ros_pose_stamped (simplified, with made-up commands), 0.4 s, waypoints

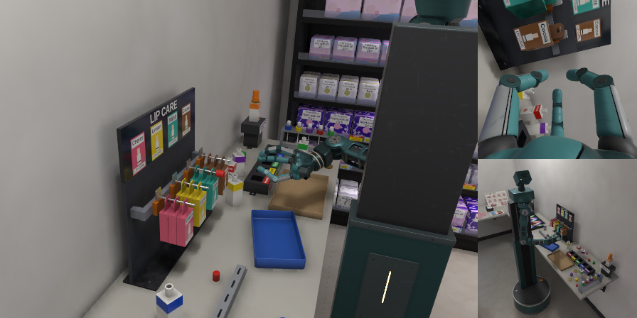R 75 398 203, -25 97 4, 66 14 74, 36, tips 0 -26 152, 23 13 152, -23 13 152. Base. Camera -1019 153 708, 88 26 -41, 30 -95 5
pose: {position: {x: 0.0751, y: 0.3977, z: 0.2034}, orientation: {x: -0.167, y: -0.673, z: -0.632, w: 0.345}}
gripper: {position: 0.0355}
thumb: {thumb_x: 0.0000, thumb_y: -0.0259, thumb_z: 0.1524}
index: {index_x: 0.0226, index_y: 0.0130, index_z: 0.1520}
middle: {middle_x: -0.0227, middle_y: 0.0131, middle_z: 0.1524}
base: {forward: 0.0000, left: 0.0000, turn_left: 0.000}

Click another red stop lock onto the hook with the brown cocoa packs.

pose: {position: {x: 0.1702, y: 0.3813, z: 0.2020}, orientation: {x: -0.021, y: -0.747, z: -0.637, w: 0.192}}
gripper: {position: 0.0352}
thumb: {thumb_x: 0.0000, thumb_y: -0.0259, thumb_z: 0.1523}
index: {index_x: 0.0226, index_y: 0.0133, index_z: 0.1519}
middle: {middle_x: -0.0226, middle_y: 0.0133, middle_z: 0.1523}
